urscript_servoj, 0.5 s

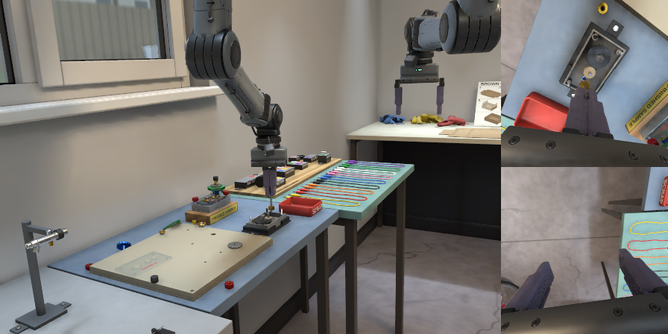R joints 16 -5 -17 81 -1 -98 19, 508 -95 1100, 0 0 -100, 0 100 0, 94. L joints -11 2 4 79 -7 -69 15, 330 280 897, -1 0 -100, -21 98 0, 5. Torso joints 763. Base. Camera -828 -188 1239, 89 40 -21, 40 -91 -6
servoj([0.2835, -0.0904, -0.2960, 1.4071, -0.0150, -1.7040, 0.3241]) # right
rq_move(0) # right
servoj([-0.1851, 0.0307, 0.0781, 1.3762, -0.1196, -1.2007, 0.2532]) # left
rq_move(242) # left
set_torso([0.763])
set_base([0.000, 0.000, 0.0000])

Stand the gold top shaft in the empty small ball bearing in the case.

servoj([0.2837, -0.0909, -0.2950, 1.4067, -0.0152, -1.7042, 0.3234]) # right
servoj([-0.1617, 0.0346, 0.0706, 1.3058, -0.1113, -1.1507, 0.2509]) # left
rq_move(255) # left
set_base([0.000, 0.000, 0.0002])
